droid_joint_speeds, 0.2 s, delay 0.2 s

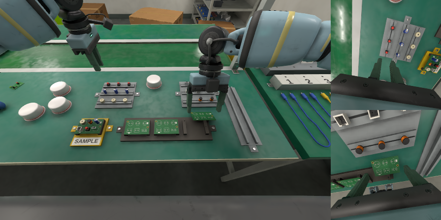R joints 138 26 -110 87 -57 91 53, 489 -137 47, -43 -1 -90, 5 -100 -1, 96. L joints 129 33 -81 68 88 -101 -54, 648 258 115, 0 0 -100, -100 -1 0, 23. Torso joints 258. Base. Head 0 54. Camera 231 0 398, 58 0 -81, 0 -100 0

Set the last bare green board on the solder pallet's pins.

[-0.01, 0.00, 0.00, -0.03, 0.01, 0.01, 0.01, 0.13, 0.00, -0.01, 0.00, -0.02, 0.00, 0.00, -0.01, 0.79, 0.000, 0.000, 0.000, 0.00, 0.00, 0.00]
